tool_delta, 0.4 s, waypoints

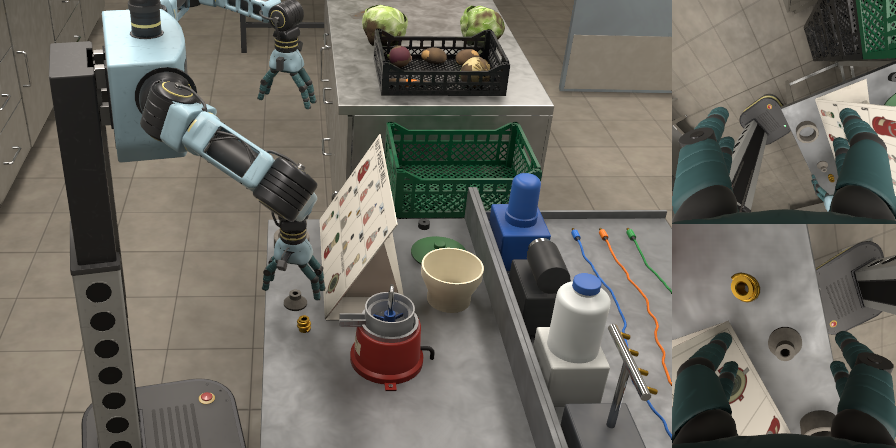R -69 1226 1604, 0 100 0, -96 0 27, 108, tips 18 -62 131, 19 62 131, -19 62 131, -19 -62 131. L -105 972 2078, 0 100 0, 93 0 -36, 112, tips 19 66 131, 19 -66 131, -19 -66 131, -19 66 131. Base. Camera 1292, 1 55 84, 100 -2 0

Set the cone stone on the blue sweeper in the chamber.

R501501535500500499501t500500500i500501500m500500500r500500500 L500500500500500500500 B500500500
